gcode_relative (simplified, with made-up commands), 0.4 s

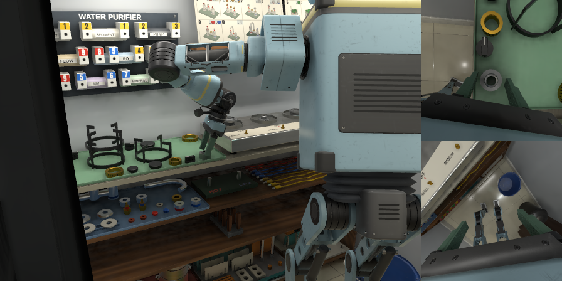R 310 -97 1053, 0 0 -100, 0 -100 0, 110. L 249 467 817, -11 32 -94, 95 31 0, 60. Base. Camera -1009 421 1287, 95 2 -33, 2 -100 1

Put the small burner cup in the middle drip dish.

T2 G91 G1 X0.2 Y0.0 Z-9.1
